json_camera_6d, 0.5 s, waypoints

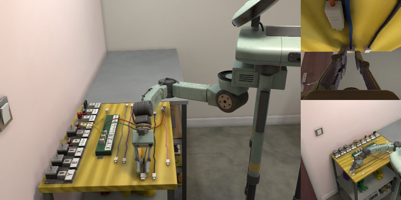R -28 263 1163, 1 92 -40, 100 -3 -6, 19. Base. Camera 754, -5 -91 -42
{"arm": {"position": [-0.028, 0.263, 1.163], "rotation": [0.063, 0.398, 0.915, 0.998, -0.031, -0.055], "gripper": 0.019}, "base": [0.000, 0.000, 0.000]}

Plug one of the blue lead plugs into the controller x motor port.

{"arm": {"position": [-0.046, 0.228, 1.143], "rotation": [0.051, 0.016, 0.999, 0.998, -0.029, -0.051], "gripper": 0.000}, "base": [0.000, 0.000, 0.000]}
